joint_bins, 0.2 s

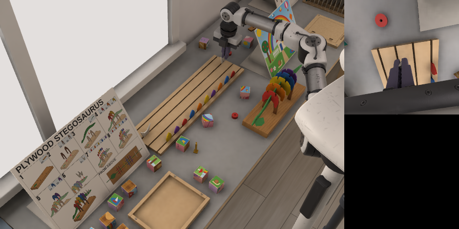R joints 48 100 -99 65 103 -86 86, 860 -182 66, 1 0 -100, -95 -32 0, 3. Torso joints 529. Base. Camera -103 800 1232, 53 -38 -75, -59 -81 -1

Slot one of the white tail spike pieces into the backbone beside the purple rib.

153 139 136 168 134 126 103 0 128 128 128 128
